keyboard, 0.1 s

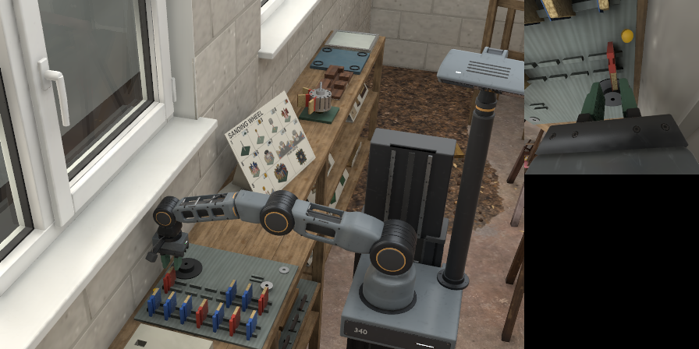R -270 1343 1653, -1 100 1, -96 -1 26, 27. Base. Camera 1437, 0 53 85, 100 0 0

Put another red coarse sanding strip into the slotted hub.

> a1 s1
